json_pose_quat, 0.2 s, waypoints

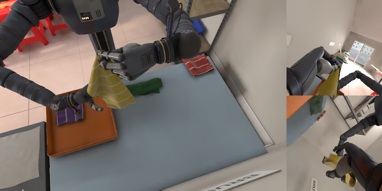R 564 -32 221, 69 68 22, -70 71 -1, 76, tips 15 2 124, 24 92 125, 7 92 125, -10 40 66, -22 39 60. L 594 19 512, -53 -80 -29, -70 60 -38, 0, tips 14 -39 125, 24 -50 126, 5 -50 127, -10 -43 56, -22 -42 51. Base. Camera 900 45 847, -44 11 -89, 30 95 -3
{"right": {"position": [0.564, -0.032, 0.221], "rotation": [0.725, -0.239, 0.575, 0.295], "gripper": 0.076, "thumb": [0.015, 0.002, 0.124], "index": [0.024, 0.092, 0.125], "middle": [0.007, 0.092, 0.125], "ring": [-0.010, 0.040, 0.066], "little": [-0.022, 0.039, 0.060]}, "left": {"position": [0.594, 0.019, 0.512], "rotation": [0.459, 0.229, -0.768, 0.382], "gripper": 0.000, "thumb": [0.014, -0.039, 0.125], "index": [0.024, -0.050, 0.126], "middle": [0.005, -0.050, 0.127], "ring": [-0.010, -0.043, 0.056], "little": [-0.022, -0.042, 0.051]}, "base": [0.000, 0.000, 0.000]}

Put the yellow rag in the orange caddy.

{"right": {"position": [0.572, -0.024, 0.223], "rotation": [0.725, -0.238, 0.575, 0.294], "thumb": [0.015, 0.001, 0.124], "ring": [-0.010, 0.040, 0.065], "little": [-0.021, 0.039, 0.060]}, "left": {"thumb": [0.017, -0.058, 0.119], "index": [0.021, -0.042, 0.122], "middle": [0.005, -0.040, 0.121], "ring": [-0.011, -0.042, 0.056], "little": [-0.021, -0.042, 0.051]}}
